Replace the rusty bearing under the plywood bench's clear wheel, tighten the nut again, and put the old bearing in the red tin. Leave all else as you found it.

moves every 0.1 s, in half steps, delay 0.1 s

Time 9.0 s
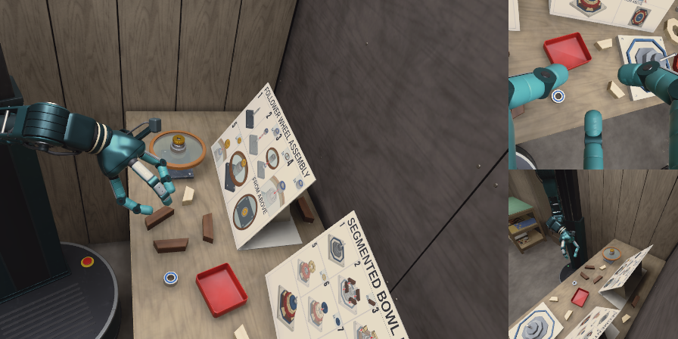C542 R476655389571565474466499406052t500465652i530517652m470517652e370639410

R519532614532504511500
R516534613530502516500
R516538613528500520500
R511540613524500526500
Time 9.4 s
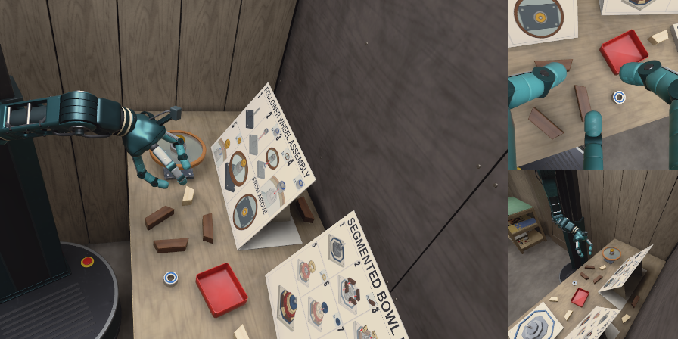C542 R480662414564576487461517409055t500464653i531518653m469518653e373639408

R510540614521500532500
R508536615514502538500
R504532616509504545500
R501522618505508551500
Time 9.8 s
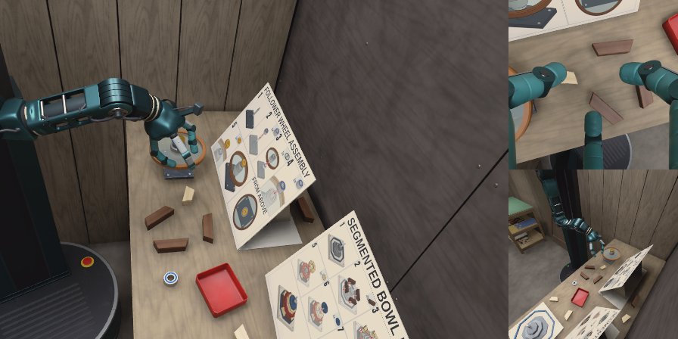C542 R481671438543590496455517412055t500464653i531518653m469518653e389638411

R493512617498516555500
R485500619493522553500
R476494614490526547500
R473500598489526537500
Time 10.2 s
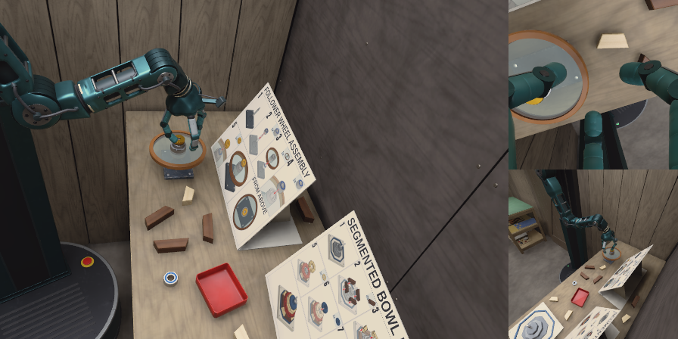C542 R479673464504599491441495419055t500464653i531518653m469518653e411629427

R472512574490522525500
R479526544494514514500
R489532519498506505500
R497522504
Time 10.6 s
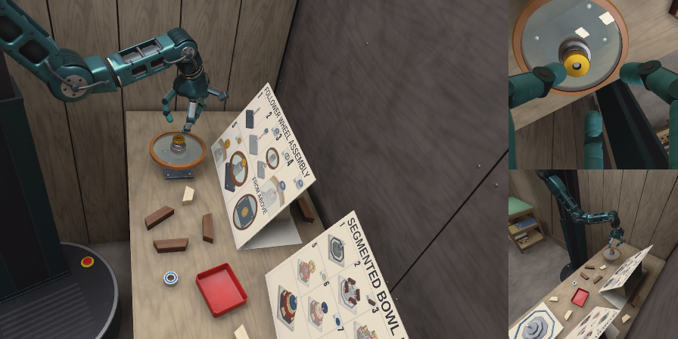C542 R473677478486598484433479429055t500464653i531518653m469518653e416624436

R500508500
hold
hold
R496518504t500504500i497498500m503498500
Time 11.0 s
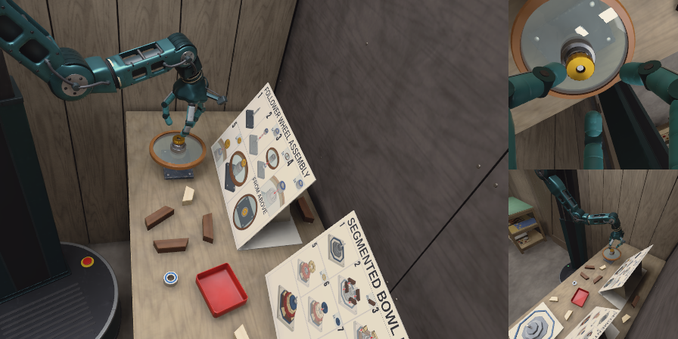C542 R473679478486598485433479429055t500464653i531518653m469518653e416624436

R493538508500498500500t500504499i495497499m505497499
R491550509t500513496i484491494m516491494
R493550508500498500500t500502500i499499500m501499500
R496546504t500508498i491495497m509495497
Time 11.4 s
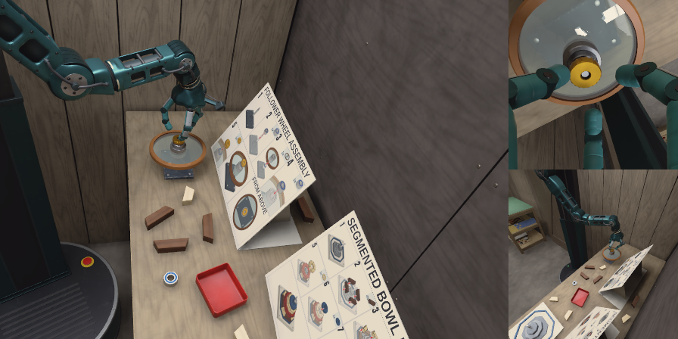C542 R472687479486598485434479428036t500472651i522513650m478513650e415624437

R498536501t500496502i506504503m494503503
R500520500
Rt500495501i506504502
hold
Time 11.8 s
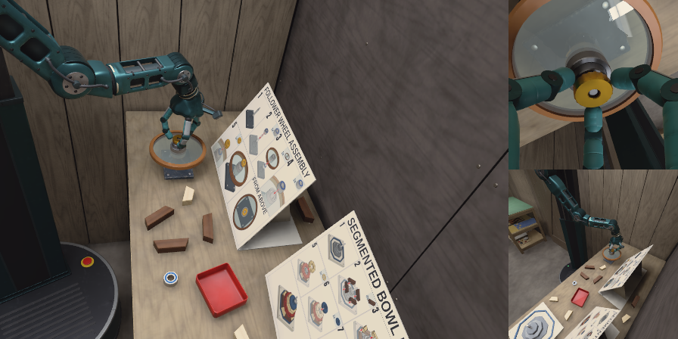C542 R471694480486598484434479428043t500470652i526515652m475515652e416623437

Rt500499500i501501500
Rt500502500i497499500m503498500
Rt500504500i496498500m505497500
Rt500504500i496498500
Rt500504500i496498500m505497500
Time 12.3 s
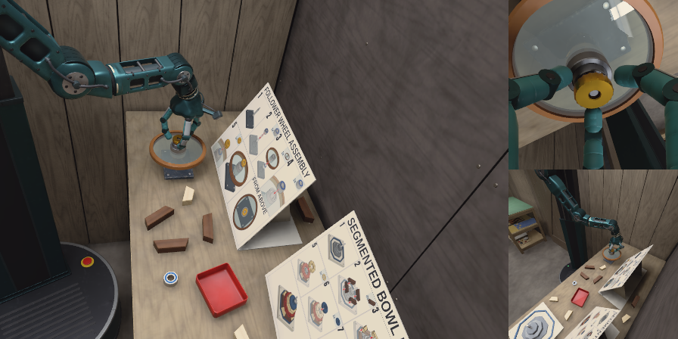C542 R471694480486598485434479428040t500471652i525514652m476514653e415624437

Rt500504500i496498500m505497500
Rt500504500i496498500m505497500
Rt500499500i498499500m500500499
Rt500509497i488493495m513493494
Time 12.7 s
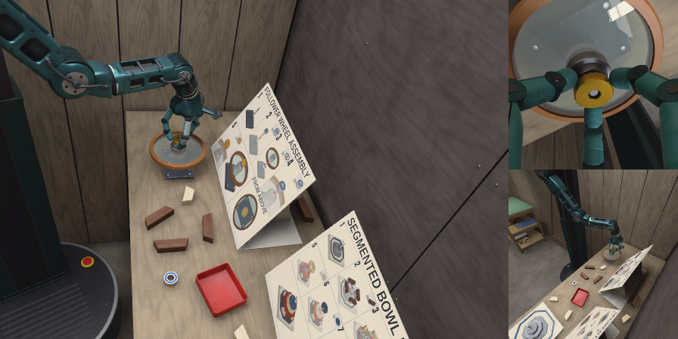C542 R471694480486598485434479428034t500474653i522513653m479512653e415624437

Rt500518492i477487487m524486486
Rt500520491i476486486m525485485
R502498499500492500500
R500498500500452500500t500521490i475485484m526485483
R500498500500410500500t500519491i476486486m525486485
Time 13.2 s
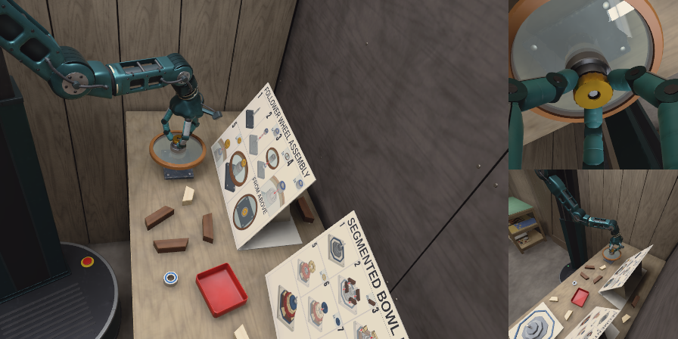C542 R471694480487598484439479424029t500476652i520512652m481511652e416623437

R498496501500390500500t500520490i476486485m525485484
R498496501502384499500t500523489i473484483m528484482
R498496501503382501500t500524487i472483481m529483480
R497496499501384502500t500521489i474485484m526484483
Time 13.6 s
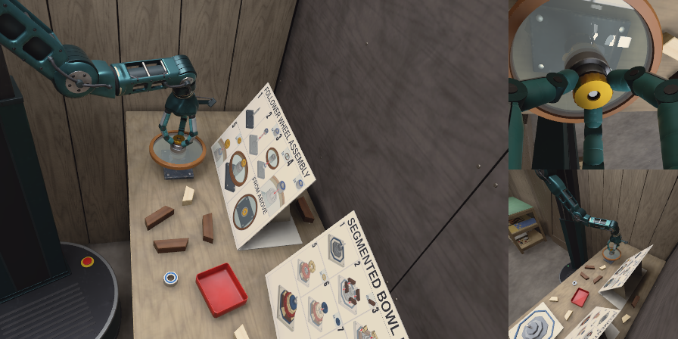C542 R471694479503598479512479403028t500476652i520511652m482511652e419621437

R497496499500384500500t500524487i472483481m529483480
R497496499500384500500
R497496499499384503500t500523488
R499496498499384503500
